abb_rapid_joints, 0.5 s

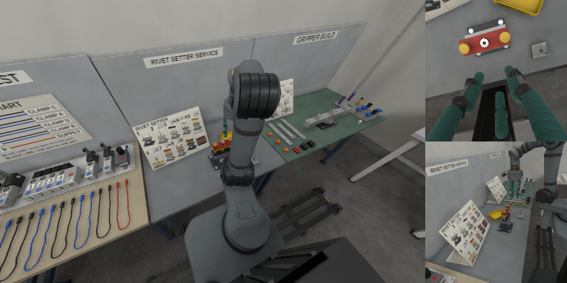R joints 16 10 -4 119 -22 77 105, 430 -149 298, 0 0 -100, 47 -88 1, 43. Torso joints 792. Camera 11 138 823, 60 -26 -75, -40 -92 0
MoveAbsJ [15.6,10.1,-4.0,118.6,-21.8,76.9,104.8], vmax, fine, tool0;
g_MoveTo 42.7;
Set_torso [791.7];

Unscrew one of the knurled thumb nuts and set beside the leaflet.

MoveAbsJ [1.1,17.4,1.4,113.8,-21.2,76.0,146.2], vmax, fine, tool0;
